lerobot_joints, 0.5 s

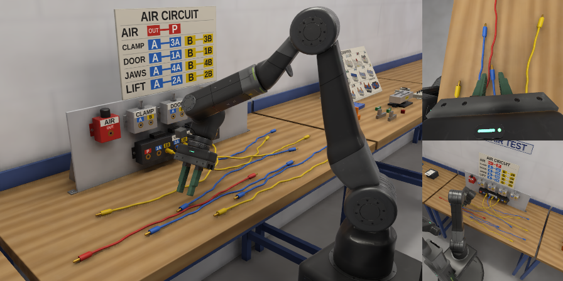R joints -29 29 88 34 60 -92, 450 277 54, -12 48 -87, 97 25 0, 26. Torso joints 353. Base. Camera -362 846 555, 73 -59 -34, -64 -77 -1
{"j1.pos": -29.0, "j2.pos": 28.5, "j3.pos": 87.7, "j4.pos": 33.8, "j5.pos": 60.2, "j6.pos": -91.9, "grip.pos": 23, "t1.pos": 353.3, "forward.pos": 0.0, "left.pos": 0.0, "turn_left.pos": 0.0}

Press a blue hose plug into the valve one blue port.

{"j1.pos": -29.9, "j2.pos": 31.2, "j3.pos": 89.1, "j4.pos": 35.2, "j5.pos": 56.5, "j6.pos": -93.8, "grip.pos": 17, "t1.pos": 353.3, "forward.pos": 0.2, "left.pos": 0.0, "turn_left.pos": 0.0}
